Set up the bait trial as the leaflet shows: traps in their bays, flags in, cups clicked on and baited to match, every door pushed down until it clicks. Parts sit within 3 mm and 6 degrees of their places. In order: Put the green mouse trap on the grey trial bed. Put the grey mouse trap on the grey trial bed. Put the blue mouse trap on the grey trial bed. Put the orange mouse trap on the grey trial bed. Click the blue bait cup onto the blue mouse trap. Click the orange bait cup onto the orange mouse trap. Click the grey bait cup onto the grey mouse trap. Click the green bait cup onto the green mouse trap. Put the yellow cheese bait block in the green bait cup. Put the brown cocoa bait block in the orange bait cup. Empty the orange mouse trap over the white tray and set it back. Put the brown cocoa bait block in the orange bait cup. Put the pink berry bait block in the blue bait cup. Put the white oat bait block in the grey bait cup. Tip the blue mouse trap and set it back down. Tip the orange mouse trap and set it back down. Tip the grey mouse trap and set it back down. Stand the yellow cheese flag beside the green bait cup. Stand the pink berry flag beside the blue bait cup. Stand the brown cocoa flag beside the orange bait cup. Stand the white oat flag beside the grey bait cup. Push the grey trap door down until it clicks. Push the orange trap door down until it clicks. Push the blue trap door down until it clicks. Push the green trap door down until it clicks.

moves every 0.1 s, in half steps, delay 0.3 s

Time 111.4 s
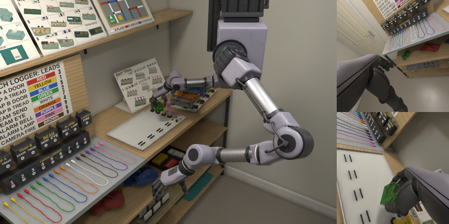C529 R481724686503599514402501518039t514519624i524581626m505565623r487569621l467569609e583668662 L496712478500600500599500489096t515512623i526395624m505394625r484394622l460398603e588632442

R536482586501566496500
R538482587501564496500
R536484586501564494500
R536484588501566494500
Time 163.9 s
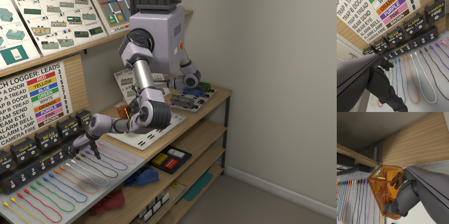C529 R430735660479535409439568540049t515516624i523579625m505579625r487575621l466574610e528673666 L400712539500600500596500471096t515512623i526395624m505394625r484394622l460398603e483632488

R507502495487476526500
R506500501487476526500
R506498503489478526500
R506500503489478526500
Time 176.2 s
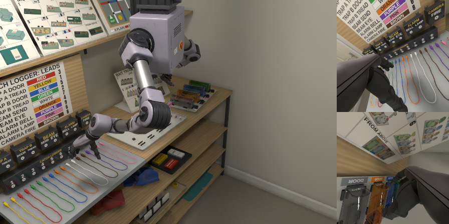C529 R495727768574567491479536591039t515506624i523578626m505543574r489540567l473537560e533653718 L400712540500600500596500471096t515512623i526395624m505394625r484394622l460398603e483632487

R435492426475444514500t500509500
R440492421477444514500t500502500i499494499r500500499l500500499
R443492416477442514500t501514497i499484495m500500497r500500497l500500498
R445492414477442514500t500501500i500501500m500501500r500500499l500501500
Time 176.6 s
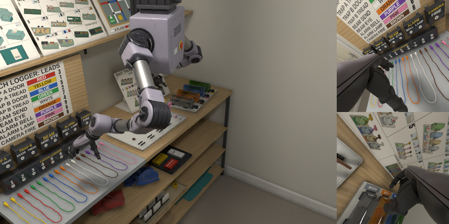C529 R480726756569572507443548567024t515518625i523570626m505543574r489540567l473537560e535654713 L400712539500600500596500471096t515512623i526395624m505394625r484394622l460398603e483632487

R448490409479442516500t500501500m500500501r500500501l500500501
R453490407481444517500l500500501
R455490404482442519500r500500501
R459492407484444521500
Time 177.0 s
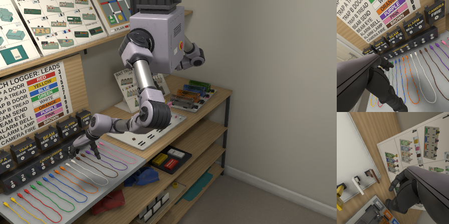C529 R467724740555580522418548530012t515526624i522563624m505544573r489540565l473538559e539658704 L400712540500600500596500471096t515512623i526395624m505394625r484394622l460398603e483632487

R462496403484442521500
R462500403486442522500
R464506401488442522500
R470514403488442522500
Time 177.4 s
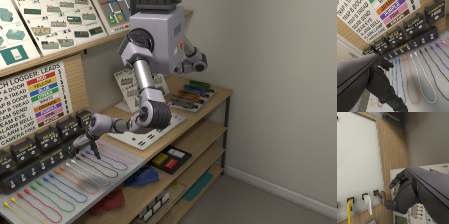C529 R459722723536588530408539493018t515523624i522569626m505543575r489540566l473537560e541661694 L400712540500600500596500471096t515512623i526395624m505394625r484394622l460398603e483632488

R472524401488442522500
R474532403488442520500
R474542401488442520500
R476548402488440520500
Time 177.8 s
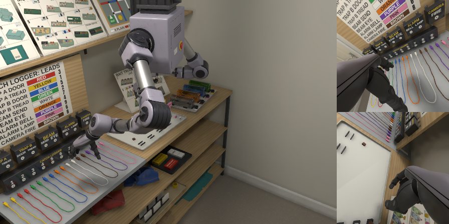C529 R450723703508594532415524453018t515523624i522569626m505543575r489540566l473537560e541665677 L400712539500600500596500471096t515512623i526395624m505394625r484394622l460398603e483632488

R480550402488440522500
R483548407488442522500
R486546412486444522500
R488544412485442524500
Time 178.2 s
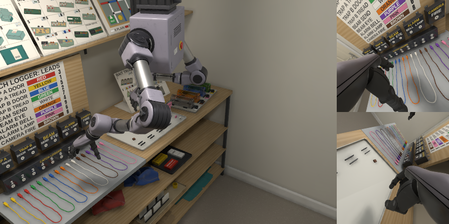C529 R443732681479595522444507417018t515523624i522569626m505543575r489540566l473537560e535669659 L400712539500600500596500471096t515512623i526395624m505394625r484394622l460398603e484632488

R493538421485444526500
R496534426483446527500
R500532435482446529500
R505528444482448531500
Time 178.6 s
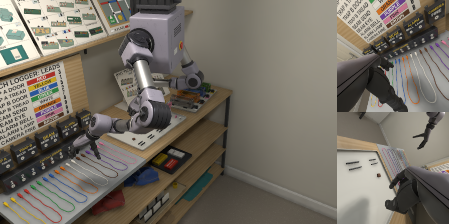C529 R439740664461592505476495403018t515523624i522569626m505543575r489540566l473537560e530671655 L400712540500600500596500471096t515512623i526395624m505394625r484394622l460398603e483632488

R510524457481450533500
R512520470481454533500
R511518484485464526500
R509516494489478516500
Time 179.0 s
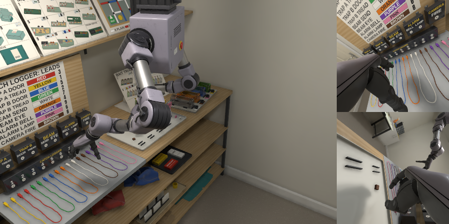C529 R438746650445581478516484403018t515523624i522569626m505543575r489540566l473537560e524674657 L400712539500600500596500471096t515512623i526395624m505394625r484394622l460398603e483632487

R507510497495488507500
hold
hold
R502500500500500500500
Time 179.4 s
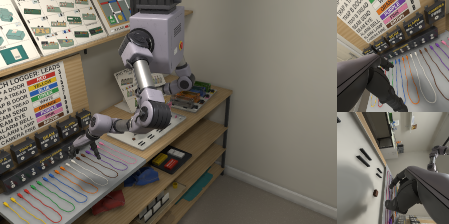C529 R440749645440566455543480412018t515523624i522569626m505543575r489540566l473537560e519676663 L400712540500600500596500471096t515512623i526395624m505394625r484394622l460398603e483632487

R500500500
hold
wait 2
R500518500t500502500i500498500
R500536500498500500500t500503500i500497500m500500499
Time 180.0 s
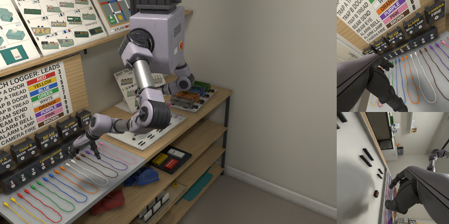C529 R441749644440565454545480413018t515523624i522569626m505543575r489540566l473537560e519677664 L400712540500600500596500471096t515512623i526395624m505394625r484394622l460398603e483632487

R500540500t501512497i499489497m500500498r500500498l500500498
R500534502t500502500i500499500m500500499r500500499l500501500
R502526500t500507499i499494499m500500499l500500499
R500518500t499495502i500505502m500500501r500500501l500500501
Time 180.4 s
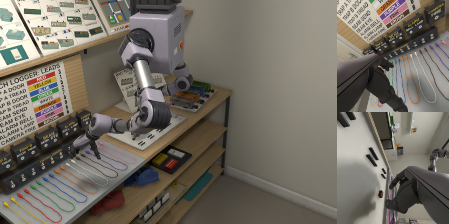C529 R440754644440565453545479413015t515525624i522567626m505543574r489540566l473537560e516677664 L400712539500600500596500471096t515512623i526395624m505394625r484394622l460398603e483632487

R500510500i500503501
R500504500t500495501
Rt501494501
Rt502493501
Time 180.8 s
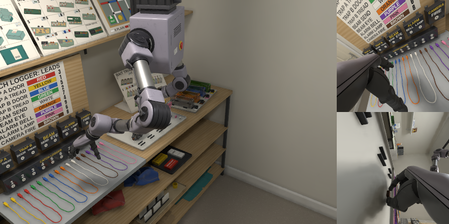C529 R441759644440565453545479413008t514531624i522565626m505543574r489540566l473538559e513678666 L400712540500600500596500471096t515512623i526395624m505394625r484394622l460398603e483632487

Rt502498501i500497500
Rt501501501i499494500
Rt501502501
Rt501502501i499494500
Rt501503500i499493499
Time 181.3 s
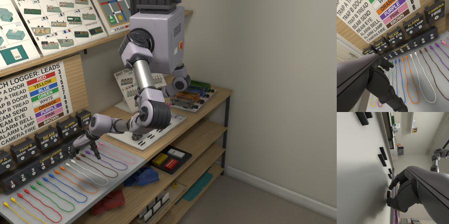C529 R441759645440565453545479413007t514531624i522564626m505543574r489540566l473538559e513678665 L400712540500600500596500471096t515512623i526395624m505394625r484394622l460398603e483632487

Rt501504500
Rt501505500
Rt502504499i500494498
Rt502507497i499489496m500500498r500500498l500500498
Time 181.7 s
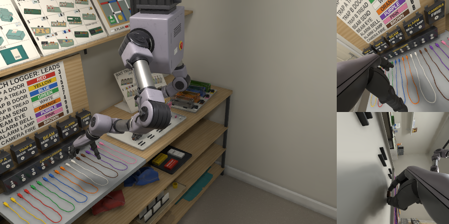C529 R441759645440565453545479413004t514532624i522561627m505543574r489540566l473538559e513678666 L400712540500600500596500471096t515512623i526395624m505394625r484394622l460398603e483632487

Rt503511496i499485495m500500497r500500497
Rm500500497l500500497
Rt502510497m500500497r500500497
Rm500500497r500500497l500500498
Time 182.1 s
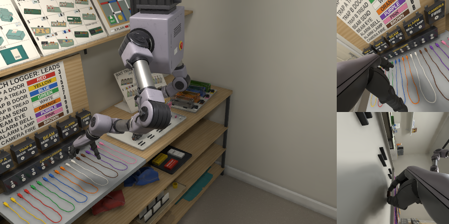C529 R441759644440565453545479413002t514534624i522560626m505543573r489540565l473538559e513678666 L400712539500600500596500471096t515512623i526395624m505394625r484394622l460398603e483632487

Rm500500497l500500498
Rm500500497r500500497l500500498
hold
Rm500500497r500501497l500501498
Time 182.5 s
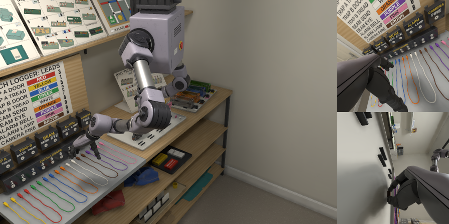C529 R441759644440565453545478413002t514535624i522559626m505543569r489540561l473538556e513678665 L400712539500600500596500471096t515512623i526395624m505394625r484394622l460398603e483632487

hold
R498500502m500500497r500501498l500501498
R498496502
R498492502
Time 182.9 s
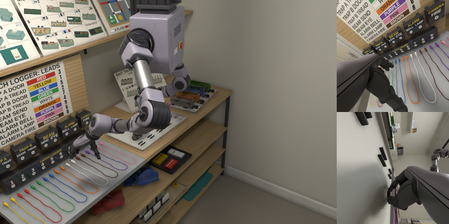C529 R441759644440565453545478413002t514535624i522559626m505543565r488541558l473538553e513678666 L400712539500600500596500471096t515512623i526395624m505394625r484394622l460398603e483632487

R500484500t502507498i499491496m500501499r500501499l500501499
R502468500501502496500t502504499i499494498m500501500r500501500
R503456505502504492500t502505499m500501502r500501501l500501501
R505464515505510476500r500500502l500500502
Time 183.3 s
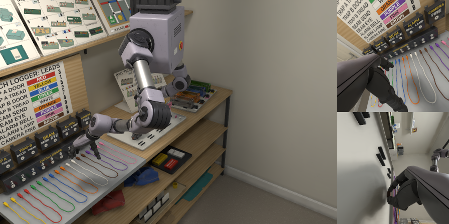C529 R441757645440565453545479413002t513534624i521558626m505543564r488541557l473539552e513678665 L400712540500600500596500471096t515512623i526395624m505394625r484394622l460398603e483632487

R507482526506518458500t502507499i500493498m500500502
R508492530508522449500t502506499i500494498
R510496532508524447500r500500501
R512496533510524447500m500500501
